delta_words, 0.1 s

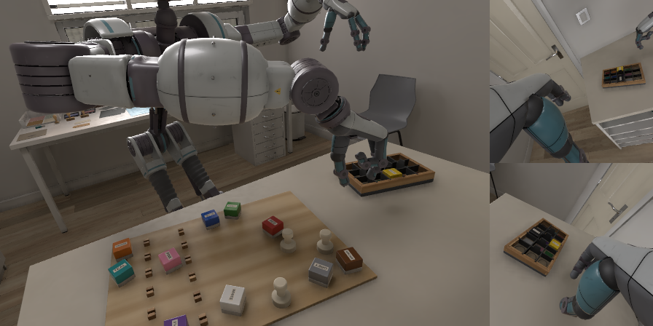R 222 324 541, 4 100 0, 98 -4 20, 26, tips 22 26 154, 22 90 154, 9 54 92. L 332 102 1063, 0 100 0, -70 0 71, 119, tips 22 14 152, 30 -130 154, 6 -130 154. Camera 425, -4 44 89, 100 10 0

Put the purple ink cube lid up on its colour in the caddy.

R left 47 down 1 near 37 tipaway 0 open 1t500499500i500500500m500500500 L right 0 tipaway 0
